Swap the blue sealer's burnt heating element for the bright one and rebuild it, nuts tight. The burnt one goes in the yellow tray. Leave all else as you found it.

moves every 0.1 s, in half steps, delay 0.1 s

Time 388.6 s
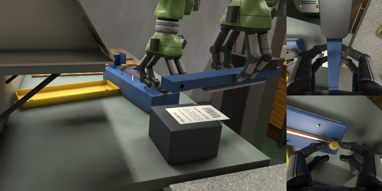C520 R513553413495600493582500443029t518478631i518522631m482521630r482479630e537491492 L550531382500600500553500415029t519522646i518477646m482477646r482522646e589491445

R518496501498378500500
R519498505500378500500
R517498507500380500500
R516496510500378500500
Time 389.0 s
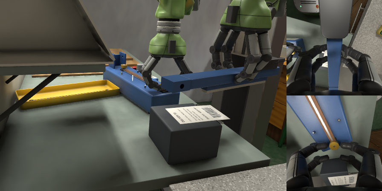C520 R517553412502600492596500526028t518478631i518522631m482521630r482478630e537491493 L550531382500600500553500415029t519522646i518477646m482477646r482522646e589491445

R515498516500378500500
R513496518500378500500
R509498521500380500500e497488494
R506498521500380500500e496488490
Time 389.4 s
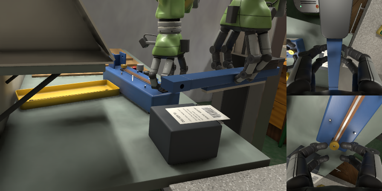C520 R520553415508600497532500595028t518478631i518522631m482521630r482478630e536488492 L550531382500600500553500415029t519522646i518477646m482477646r482522646e589491445

R502498522500378500500
R497498521500376500500
R495498521500378500500
R491496520500380500500
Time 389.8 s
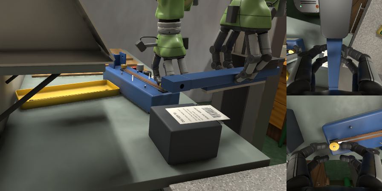C520 R519553418508600504457500591028t518478631i518522631m482521630r482478630e536487491 L550531382500600500553500415029t519522646i518477646m482477646r482522646e589491445

R489498518500378500500
R486496512500378500500t500503499i500497500m500498500r500503500
R485498510500378500500t500505499i500495500m500496500r500505500
R485496507500386500500t500505500i500495500m500496500
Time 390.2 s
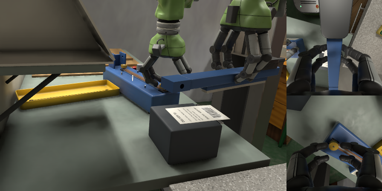C520 R516553421502600508403500525026t518479631i518521631m482521630r482480630e536483490 L550531382500600500553500415029t519522646i518477646m482477646r482522646e589491445

R491498506500428500500i500495500m500496500r500505500
R497496505500472500500t500498500i500496500m500496500r500504500
Rt500500499i500497498m500498499r500503499
Rt500503497i500493496m500495497r500505497
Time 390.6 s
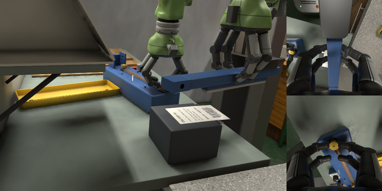C520 R515553421499600509402500482020t518481631i518517631m482516630r482485630e536481490 L550531382500600500553500415029t519522646i518477646m482477646r482522646e589491445

Rt500506496i500490494m500492495r500508495
Ri500491495
R505496505498526502500t500506497i500490495m500495497r500505497
R513496504498572502500m500497499
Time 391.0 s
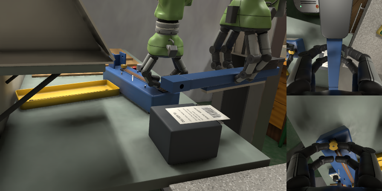C520 R515553421499600509401500489017t518482629i518515630m482508625r482493626e536481490 L550531382500600500553500415029t519522646i518477646m482477646r482522646e589491445

R516496501500606500500t500509497i500487494m500495499r500505499
R518496499500620498500
R515496495500620500500t500509497
R515498492498620500500
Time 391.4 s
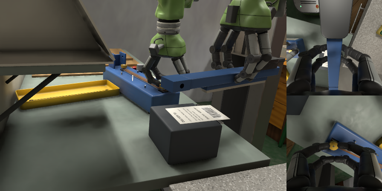C520 R518553420505600508417500555016t518483630i518515630m482507626r482494626e536483490 L550531382500600500553500415029t519522646i518477646m482477646r482522646e589491445

R511498490498620500500
R508498489500620500500
R504498487500622500500
R500498486500620500500
